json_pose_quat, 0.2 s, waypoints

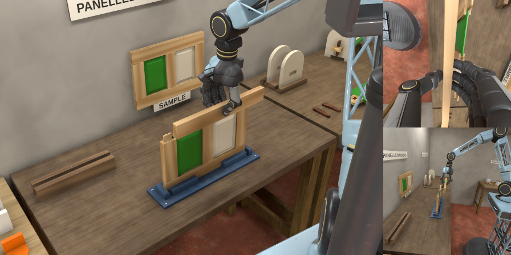R 658 -81 1157, 8 0 -100, 99 14 8, 14, tips 0 -20 175, 30 17 178, 0 17 178, -30 18 178. Base. Camera -252 526 1814, 73 -40 -56, -49 -87 -1
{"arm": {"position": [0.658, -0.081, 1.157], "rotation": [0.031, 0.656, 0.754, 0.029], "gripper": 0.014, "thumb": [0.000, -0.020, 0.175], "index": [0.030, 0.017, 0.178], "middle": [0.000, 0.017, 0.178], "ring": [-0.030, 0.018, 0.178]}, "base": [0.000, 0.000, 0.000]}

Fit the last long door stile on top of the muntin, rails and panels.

{"arm": {"position": [0.659, -0.066, 1.169], "rotation": [0.028, 0.656, 0.754, 0.030], "gripper": 0.000, "thumb": [0.000, 0.002, 0.165], "index": [0.030, 0.005, 0.173], "middle": [0.000, 0.005, 0.173], "ring": [-0.030, 0.006, 0.173]}}
